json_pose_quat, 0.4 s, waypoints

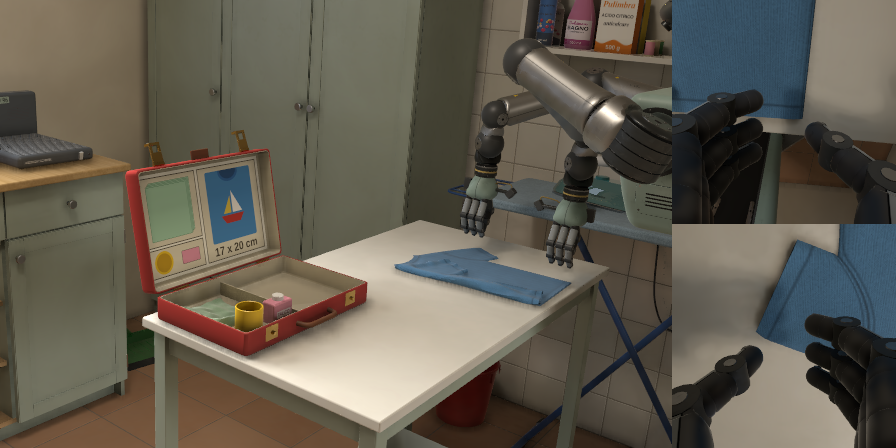R 583 -171 70, 1 1 -100, -1 100 1, 31, tips 0 -25 145, 23 24 146, 0 24 147, -23 24 147. L 310 -106 70, 1 4 -100, 1 -100 -4, 31, tips 0 25 145, 23 -24 146, 0 -24 146, -23 -24 146. Base. Camera -353 1699 662, 58 -76 -28, -78 -62 6
{"right": {"position": [0.583, -0.171, 0.070], "rotation": [0.005, -0.004, 1.000, 0.006], "gripper": 0.031, "thumb": [0.000, -0.025, 0.145], "index": [0.023, 0.024, 0.146], "middle": [0.000, 0.024, 0.147], "ring": [-0.023, 0.024, 0.147]}, "left": {"position": [0.310, -0.106, 0.070], "rotation": [0.018, -1.000, -0.007, -0.005], "gripper": 0.031, "thumb": [0.000, 0.025, 0.145], "index": [0.023, -0.024, 0.146], "middle": [0.000, -0.024, 0.146], "ring": [-0.023, -0.024, 0.146]}, "base": [0.000, 0.000, 0.000]}

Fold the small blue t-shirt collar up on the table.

{"right": {"position": [0.583, -0.171, 0.067], "rotation": [0.007, -0.004, 1.000, 0.010], "gripper": 0.032, "thumb": [0.000, -0.026, 0.145]}, "left": {"position": [0.310, -0.106, 0.066], "rotation": [0.019, -1.000, -0.005, -0.004], "gripper": 0.032, "thumb": [0.000, 0.026, 0.145], "index": [0.023, -0.024, 0.147], "middle": [0.000, -0.024, 0.147], "ring": [-0.023, -0.024, 0.147]}}
